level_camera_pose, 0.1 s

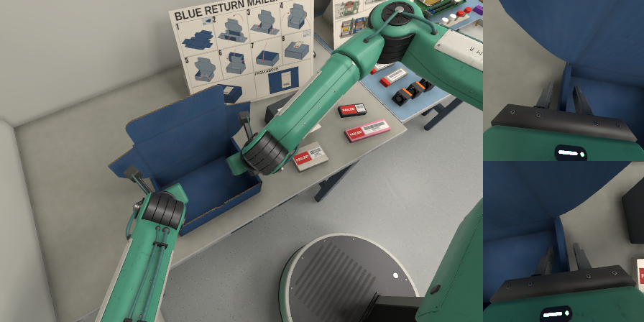R 8 650 334, -23 89 39, 86 0 51, 40. L -199 648 226, -28 83 48, 86 0 51, 40. Base. Camera 690, 1 89 45, 100 -2 0
R502663334477589539586500551040 L450662307472583548586500551040 B500500500

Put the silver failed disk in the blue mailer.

R502657334477589539586500551040 L450656306
